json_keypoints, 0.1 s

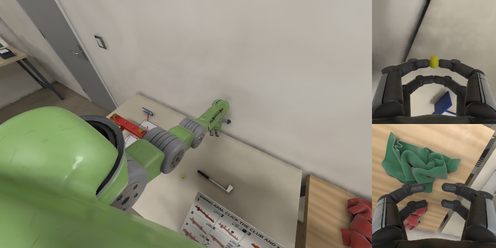R 227 -645 194, 0 0 -100, -31 95 0, 28, tips 18 -22 130, 18 22 130, -18 22 130, -18 -22 130. L 652 145 53, 0 0 -100, -89 -46 0, 12, tips 19 13 131, 18 -15 131, -18 -6 131, -18 5 131. Base. Camera 97 36 846, 52 31 -79, 51 -86 0
{"right": {"points": [226.3, -644.9, 313.6, 234.1, -667.6, 193.6, 219.0, -621.8, 193.7], "thumb": [18.4, -22.3, 130.3], "index": [18.4, 21.9, 130.4], "middle": [-18.4, 21.6, 130.3], "ring": [-18.4, -22.1, 130.4]}, "left": {"points": [652.3, 144.8, 173.0, 637.8, 137.9, 53.0, 666.2, 152.7, 53.0], "thumb": [18.9, 13.5, 130.5], "index": [18.4, -14.6, 130.6], "middle": [-18.4, -5.8, 130.7], "ring": [-18.4, 5.4, 130.7]}, "base": [0.0, 0.0, 0.000]}

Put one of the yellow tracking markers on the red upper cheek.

{"right": {"points": [226.7, -645.0, 314.4, 234.4, -667.8, 194.4, 219.2, -621.9, 194.5], "index": [18.4, 22.5, 130.5], "middle": [-18.4, 21.6, 130.8], "ring": [-18.4, -22.4, 130.8]}, "left": {"points": [653.1, 144.6, 174.0, 643.7, 140.5, 54.0, 661.6, 149.8, 54.0], "thumb": [18.7, 3.6, 124.4], "index": [18.4, 1.8, 120.8], "middle": [-18.4, 10.4, 119.6], "ring": [-18.4, -11.5, 119.4]}, "base": [-0.1, 0.0, 0.000]}
